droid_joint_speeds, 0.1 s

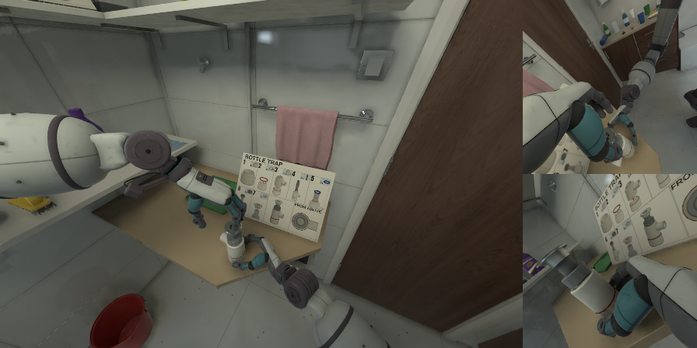R joints 34 25 -44 110 -141 22 -116, 575 147 29, -3 95 -30, 100 3 0, 69, tips 21 13 153, 30 102 155, 6 104 154. L joints 134 70 -111 129 110 -49 -28, 518 176 267, -1 -1 -100, -19 98 -1, 71, tips 21 -12 153, 34 -104 155, 9 -104 155. Torso joints 461. Base. Camera 213 13 657, 81 11 -57, 14 -99 0

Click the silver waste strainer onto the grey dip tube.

[0.02, 0.23, 0.02, 0.11, 0.16, -0.05, 0.01, 0.28, -0.002, -0.017, 0.000, 0.000, 0.032, 0.004, 0.000, 0.031, 0.000, 0.00, 0.01, 0.00, 0.01, 0.00, 0.00, 0.00, 0.37, 0.000, 0.000, 0.000, 0.000, 0.000, 0.000, 0.000, 0.000, 0.000, 0.000, 0.000, 0.000, 0.00]
